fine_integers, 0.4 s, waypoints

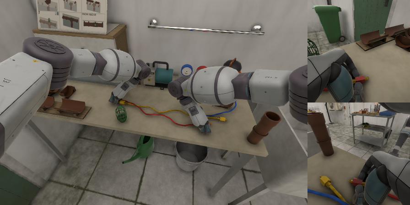R 731 -111 0, 25 -44 -86, -91 -40 -6, 5, tips 24 38 132, 27 73 134, 9 54 90. L 802 425 -1, 17 48 -86, 97 -23 7, 6, tips 24 -37 133, 27 -74 134, 9 -54 92. Base. Head 16 43. Camera 222 22 593, 70 20 -69, 27 -96 0
73073,-11058,45,23478,-15611,6947,495,2365,3798,13247,2709,7262,13415,892,5404,9035,80158,42490,-50,-21723,-17463,-6564,622,2427,-3747,13279,2686,-7404,13448,857,-5414,9215,0,0,0,2713,7564

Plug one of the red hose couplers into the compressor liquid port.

73087,-10959,356,23476,-15607,6943,0,2691,6448,11967,3176,4975,11980,891,5342,8521,80212,42513,97,-21704,-17470,-6595,0,2790,-6513,11867,3186,-5104,12047,858,-5351,8539,-14,0,-1,2715,7564
